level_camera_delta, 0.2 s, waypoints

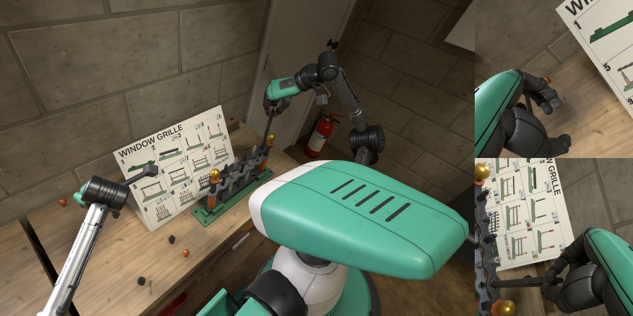R 182 465 672, 2 97 25, -100 2 0, 0, tips 15 35 124, 16 54 125, 7 44 66, -9 40 59, -20 38 56. L -245 601 359, 1 100 1, 71 1 -71, 35, tips 15 -22 124, 24 -72 125, 6 -72 125, -10 -40 66, -22 -39 59. Base. Camera 815, 11 71 69, 99 -15 0

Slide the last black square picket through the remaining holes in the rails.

R500538500500500500500t502517494i503484493m500500501r500500500l501500500 L500500500t500500500i500500500m499499500r500500499l500500500 B500500500
